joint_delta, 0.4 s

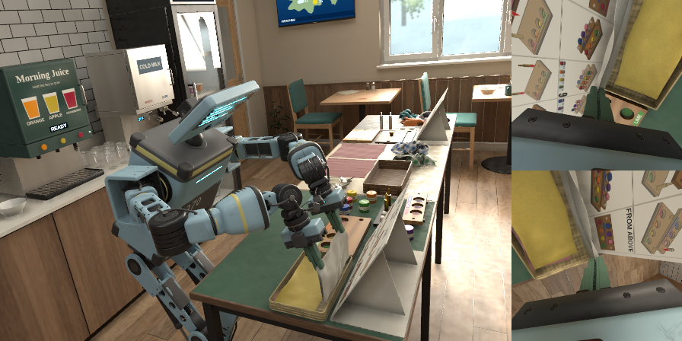R joints 121 39 -86 86 75 -81 -43, 652 -234 151, 37 0 -93, 93 1 37, 2. L joints 124 1 -91 62 76 -82 -28, 652 -29 153, 37 0 -93, -93 1 -37, 2. Torso joints 375. Base. Camera 996 -1120 769, -46 82 -33, 88 45 -12

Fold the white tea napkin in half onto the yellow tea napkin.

R492510498523492505514498 L493509496527492502519498 B500500500
